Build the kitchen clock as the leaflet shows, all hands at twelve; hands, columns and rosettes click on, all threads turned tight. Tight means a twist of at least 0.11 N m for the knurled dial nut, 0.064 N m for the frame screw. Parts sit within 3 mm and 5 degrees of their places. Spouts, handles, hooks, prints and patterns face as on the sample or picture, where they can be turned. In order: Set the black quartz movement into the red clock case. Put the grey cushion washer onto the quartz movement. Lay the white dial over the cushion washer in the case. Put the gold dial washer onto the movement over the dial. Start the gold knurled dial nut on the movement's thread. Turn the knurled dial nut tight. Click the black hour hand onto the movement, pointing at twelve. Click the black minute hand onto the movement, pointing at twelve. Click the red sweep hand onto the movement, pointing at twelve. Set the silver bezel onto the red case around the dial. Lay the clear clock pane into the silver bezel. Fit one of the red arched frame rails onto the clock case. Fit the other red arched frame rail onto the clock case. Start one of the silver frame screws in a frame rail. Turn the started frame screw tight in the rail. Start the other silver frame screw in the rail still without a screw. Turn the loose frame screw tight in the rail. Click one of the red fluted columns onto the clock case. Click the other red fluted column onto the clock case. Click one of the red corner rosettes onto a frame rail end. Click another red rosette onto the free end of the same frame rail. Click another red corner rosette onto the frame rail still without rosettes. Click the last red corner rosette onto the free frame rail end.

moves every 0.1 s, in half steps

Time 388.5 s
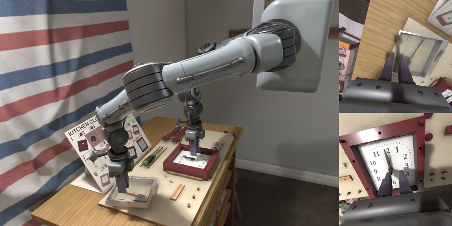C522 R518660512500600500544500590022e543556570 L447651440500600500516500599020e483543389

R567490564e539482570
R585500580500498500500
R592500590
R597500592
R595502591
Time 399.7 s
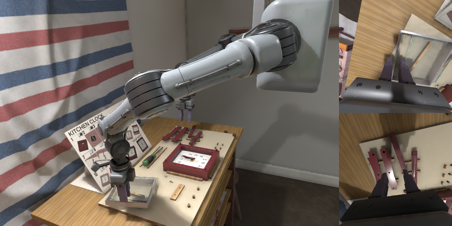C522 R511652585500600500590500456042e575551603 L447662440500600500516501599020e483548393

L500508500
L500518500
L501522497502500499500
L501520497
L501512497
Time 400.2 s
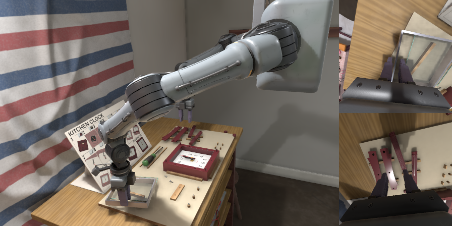C522 R511652585500600500590500457042e575551603 L447666440500600500516500599020e483551394

hold
hold
L500500500500500500480
hold
hold
hold
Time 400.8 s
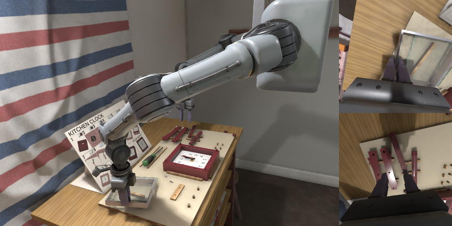C522 R511652585500600500590500457042e575551603 L447666440500600500516500599005e483551394

hold
hold
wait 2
L498486501
L501468502
L509442509500502500500
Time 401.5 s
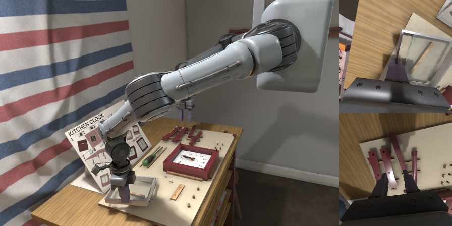C522 R511652585500600500590500457042e575551603 L447664440500600500516500599003e483549393

L524426520e499458478
L544430539500506500500e496464491
L565448556499510498500e494476505
L584472572499512498500
L590490582500512500500
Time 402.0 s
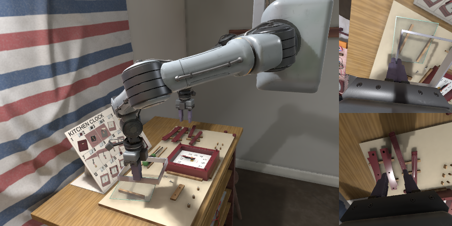C522 R511652585500600500590500457042e575551603 L461647453500600500523500597003e482542392

L597498585500512500500
L597500585499512498500
L595500586502512499500
L596500584502514499500e491514581
R500500500 L593500583500514500500
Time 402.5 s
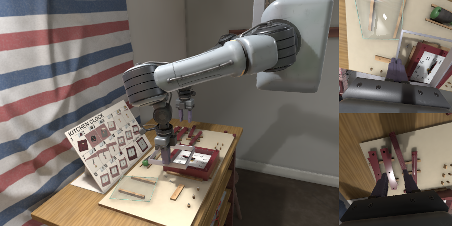C522 R511652585500600500590500457042e575551603 L486647474500600500533500594003e479546410

L587502579500512500500
L573510563499508498500
L554518546499506498500
L530532526502504499500
L514542511
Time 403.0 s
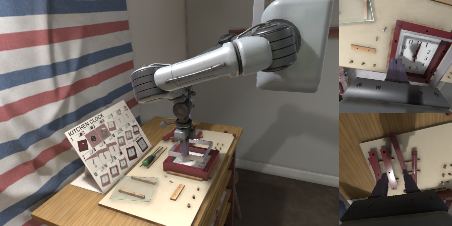C522 R511652585500600500590500457042e575551603 L506651492500600500542500591003e481553429

L503528503
L501508502
hold
L499500498
hold
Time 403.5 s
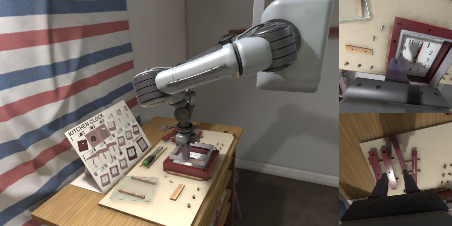C522 R511652585500600500590500457042e575551603 L506655492500600501542499591003e482555430

hold
hold
L500504500496502500500
L497510499491504500500
L497510499493502499500
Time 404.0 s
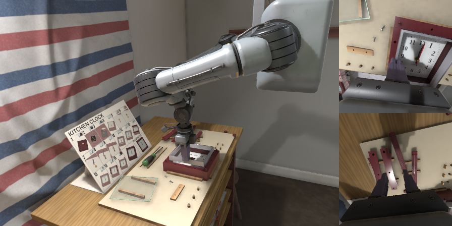C522 R511652585500600500590500457042e575551603 L506656492501600497544503590003e482555432

L500508500496500500500
L499506503
L498502505
L497502503502500499500
L499504503
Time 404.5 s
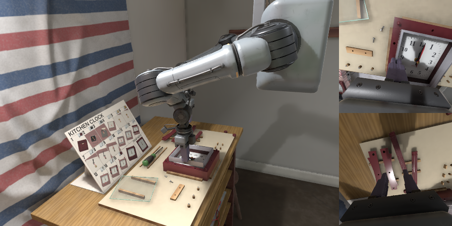C522 R511652585500600500590500457042e575551603 L506658492501600496544503590003e483556434

L500506500504500500500
L500508500505500502500
L501510497505500502500
L501510497
L501506497
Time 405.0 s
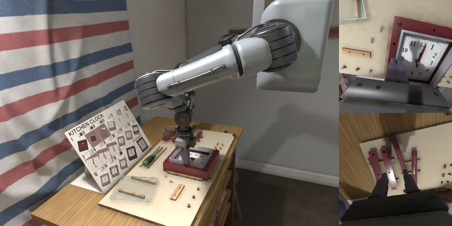C522 R511652585500600500590500457042e575551603 L506660492500600499544500590003e483558431

hold
hold
L500506500
L500510500
L500508500497500503500
L498504501494500505500
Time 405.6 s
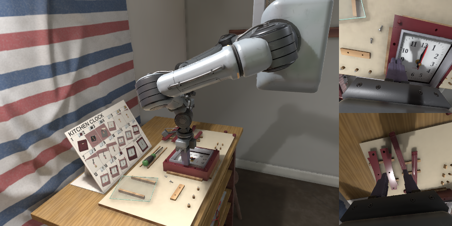C522 R511652585500600500590500457042e575551603 L506662492499600499543502590003e483559432

L500502500493500503500
L500502500495500503500
L500502500496500502500
L500500500
hold
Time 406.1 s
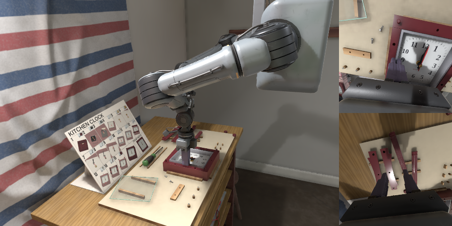C522 R511652585500600500590500457042e575551603 L506662492497600494543506590003e484559436

hold
L500500500500500500510
hold
hold
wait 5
L500478500501496497500
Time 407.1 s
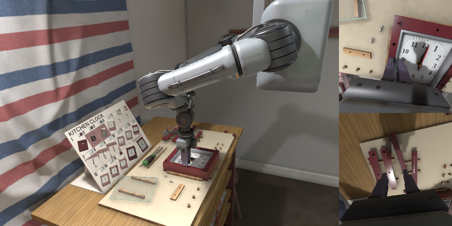C522 R511652585500600500590500457042e575551603 L506662492497600494543506590013e484559436

L499456498505490491507
L497452495510478480500
L498460492514464469500e486486418
L498474490520450458500e495502394
L496488491525440449500e509520377
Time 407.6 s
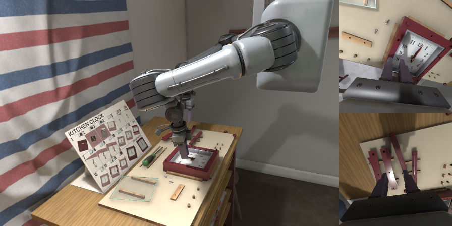C522 R511652585500600500590500457042e575551603 L505651491520598508516488598020e481556418

L495496489528436445500e524530375
L492494493529436447500
L488492492529436447500
L485492491529434445500
L485492491529434445500
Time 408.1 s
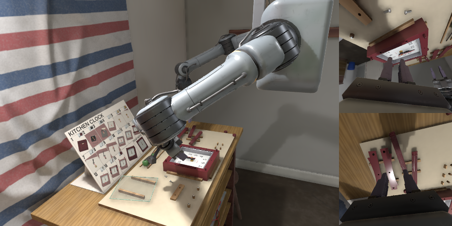C522 R511652585500600500590500457042e575551603 L503649489546571554447473580020e491564388

L482492490529436447500
L478490490529436447500
L475490489528434445500
L476492487528434445500
L474492488529434447500
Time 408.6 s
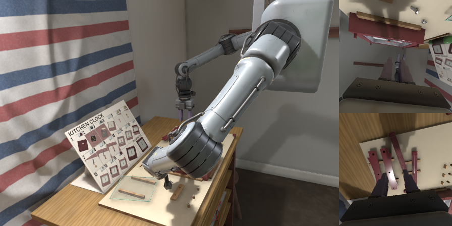C522 R511652585500600500590500457042e575551603 L496646486526531591404499528020e509574369

L471494485529434445500
L472494482529434445500e579546477
L471496480528434445500
L468496479529434447500
L469500477529434447500
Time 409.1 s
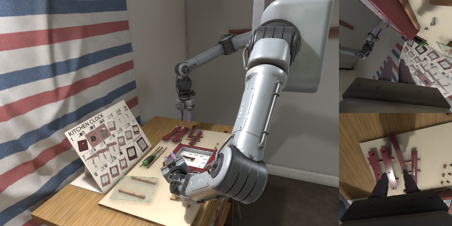C522 R511652585500600500590500457042e575551603 L488644481474504597416548475020e531586363

L470502474529432445500
L471504471529432445500
L471506471528434445500
L473506471528434445500e579538532
L474508468527432444500e574538541
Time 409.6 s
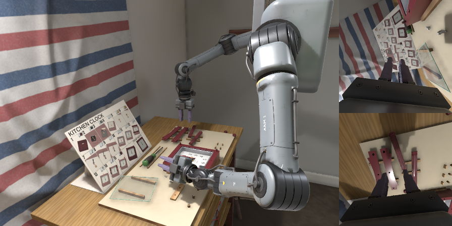C522 R511652585500600500590500457042e575551603 L479644472424509565475587459020e554597368

L479512468527434444500e572538551
L483516468528436445500e569538563
L487530473526442451500e557536571
L490546478521450460500e539534570
L493564485513466472500
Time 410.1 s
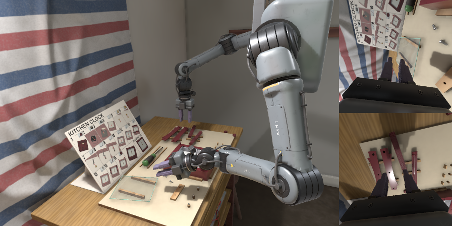C522 R511652585500600500590500457042e575551603 L475650465410536525533593482020e570607384

L497572493508480483500
L499558494503490492500
L502538499
L500518500
hold
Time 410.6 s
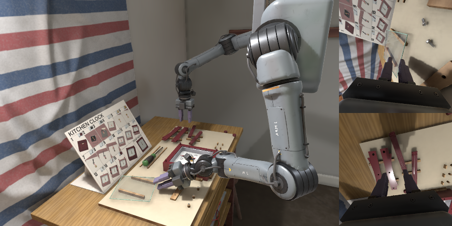C522 R511652585500600500590500457042e575551603 L474664463412545515545589492020e571610391

hold
hold
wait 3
L495516503
L488528503
L482522504
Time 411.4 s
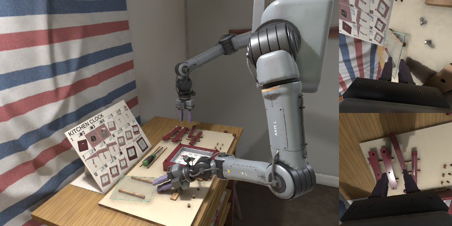C522 R511652585500600500590500457042e575551603 L473667463412545515545589492020e570610392

L481512502
L482506504
L486504504
L492502502
hold
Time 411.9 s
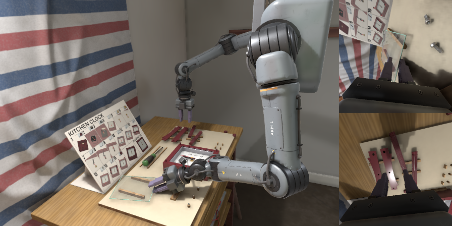C522 R511652585500600500590500457042e575551603 L469669464412545515545589492020e568611395

hold
L501500502502500499480
hold
hold
hold
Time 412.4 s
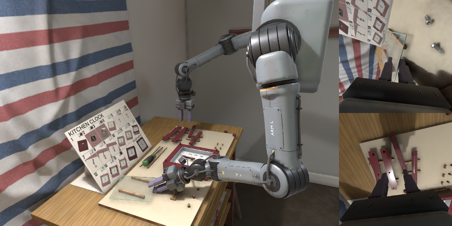C522 R511652585500600500590500457042e575551603 L469669464412546516545589492020e568611394

hold
hold
hold
hold
L502502499
hold
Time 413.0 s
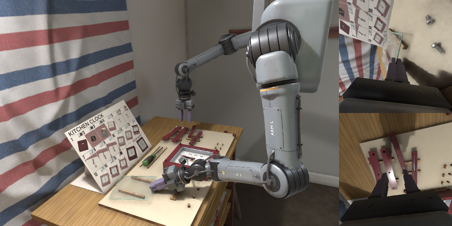C522 R511652585500600500590500457042e575551603 L468669464412544516544590493004e568611394

hold
L500492500499500498500e493498494
L498478501
L494458501501500502500
L492442502502500504500
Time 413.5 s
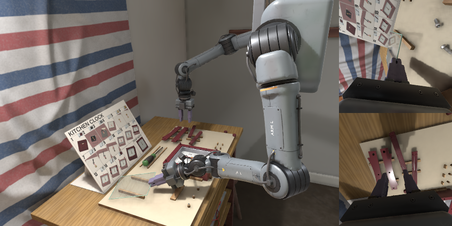C522 R511652585500600500590500457042e575551603 L468662464411543516542590493002e567610393

L492438502500500504500
L494440501
L502432504501500502500e497494484
L511426510501502502500
L535432523500506500500
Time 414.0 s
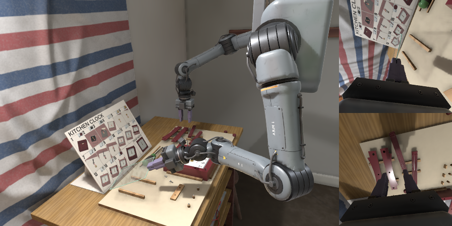C522 R511652585500600500590500457042e575551603 L469644466410541517540591492001e568609389

L560444540499508498500
L588468556498510496500
L603488567501514497500
L611498570501516497500e551498520
L611502570498514496500e549496526
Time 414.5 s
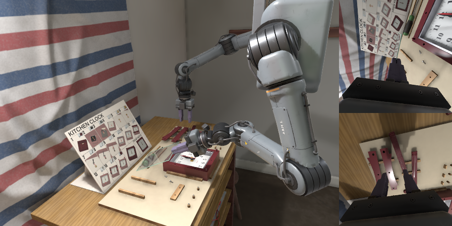C522 R511652585500600500590500457042e575551603 L496638483415544528542590486001e581609394

L612500572498514496500e552494531
L610500572499514498500e551492529
L602504563499514498500
L587506555499512498500
L560514539499508498500
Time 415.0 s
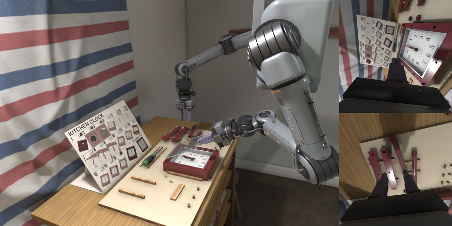C522 R511652585500600500590500457042e575551603 L523639500419546537542589480001e594607402

L535518523499506498500
L516512510
L505504502
hold
hold
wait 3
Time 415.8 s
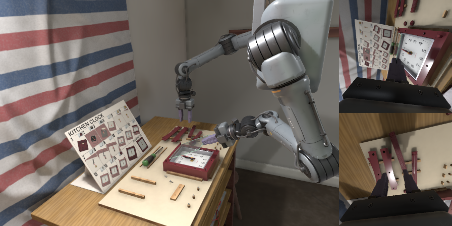C522 R511652585500600500590500457042e575551603 L526641502421547538542588479001e596606403

L502508504502500499500
L503516505
L502516504
L500512500501500502512
L500508500
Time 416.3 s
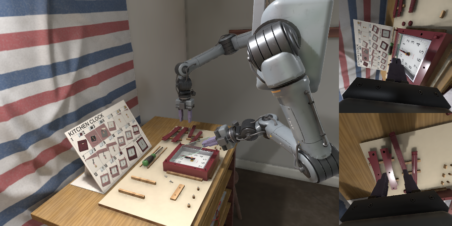C522 R511652585500600500590500457042e575551603 L527644503420546539542589480001e595606404

hold
hold
hold
hold
L500502500499500498500
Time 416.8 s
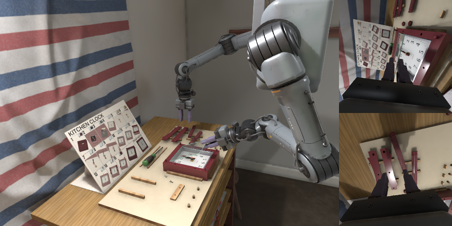C522 R511652585500600500590500457042e575551603 L527645503420547539542589480013e595606404

L504510498497500495500
L505520497495500489500
L507532497492500484500
L509540496491500480500e501502511
L509544496491500480500e499502512
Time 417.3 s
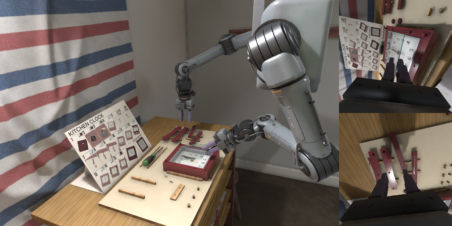C522 R511652585500600500590500457042e575551603 L528652502428559535554581475013e596606405

L509542496492500484500e499502512
L507534497494500487500
L505524496496500491500
L505510497
L506498499499500498500
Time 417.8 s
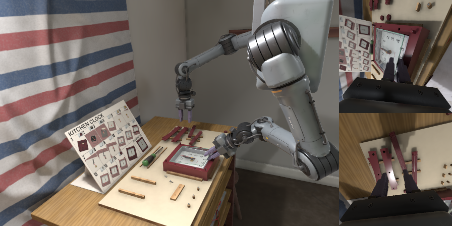C522 R511652585500600500590500457042e575551603 L530659501433567533560574472012e596607407

L507492497
L507492497
L507494497
L507492497
L513486494
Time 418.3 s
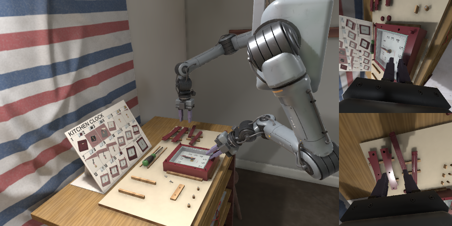C522 R511652585500600500590500457042e575551603 L532657500433567533561574471012e598606406

L517482490
L513488494
hold
L498500501
hold
hold
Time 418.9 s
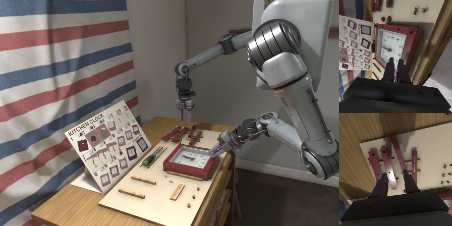C522 R511652585500600500590500457042e575551603 L534655499433567533561574472012e600605405

hold
R470512492 L495478498497508503508
R443528487 L486460493493520508500
R454550486 L469472486486538513500
R484564494 L459490483482556519500e411510411
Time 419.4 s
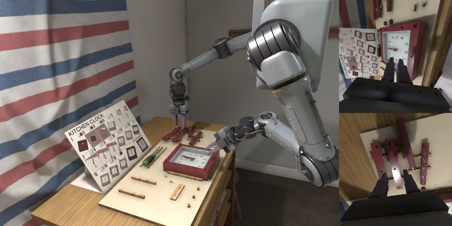C522 R503660583500600499590499457042e566555597 L530649497436565542547576454015e595605398

R499554498 L453498480478570523500e374500389
R499536498 L445500477475578527500e348482381
R498516501 L443500476476580529500e335460387
L446500474476582529500e333440401
L450502472473582528500e340426424
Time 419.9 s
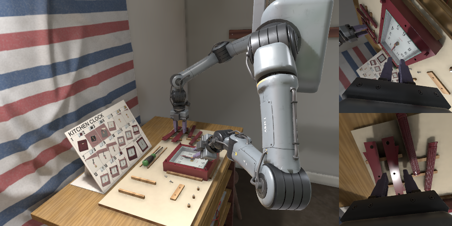C522 R503667583500600500590500457042e565559594 L516649491461564566479564426020e555598369

L448504469473582528500
L447506467472582526500
L448506464472582526500
L447506463472582526500
L447506461472582526500
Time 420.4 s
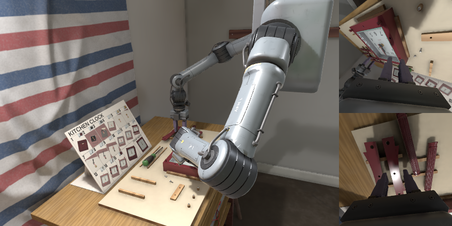C522 R503667583500600500590500457042e565559594 L501650481494576565416532456020e523581363

L447506461474580525500
L447506461472580526500
L445504462472582526500
L441504463473582528500
L440504460473582528500
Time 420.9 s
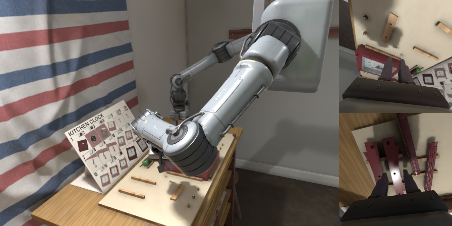C522 R502666583500600500590500457042e565559594 L485651470513591539403503526020e505574374

L442504461472582526500e442472560
L439502462473580528500e436452558
L436502461473580528500e437438553
L440502461474572525500e450442545
L450500468480562523500e464452536
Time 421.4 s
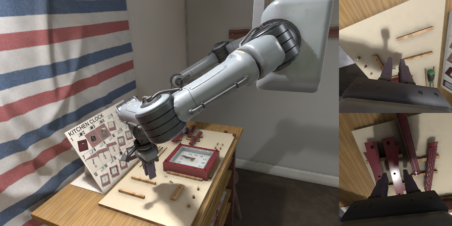C522 R502666583500600500590500457042e565559594 L469652459506600507446497584020e489562388

L464502479485544516500e478468523
L478502486489526509500
L491500495495512504500
hold
hold
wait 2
